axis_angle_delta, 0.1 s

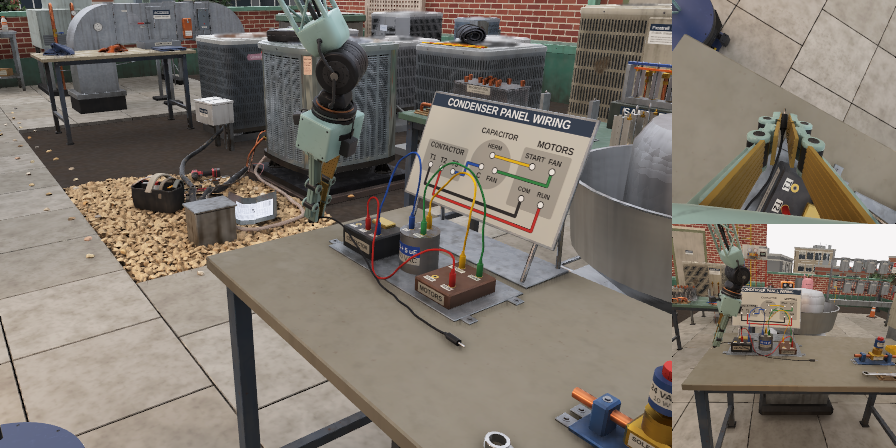R 769 -281 82, 0 32 -95, 94 33 11, 10. Base. Camera 105 -1343 535, 52 77 -36, 83 -56 -1

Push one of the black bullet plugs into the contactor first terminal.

position: 0.4 -0.5 1.0; rotation: -0.69 -0.28 0.67 9.7; gripper: 0.0
base: 0.0 0.0 0.0
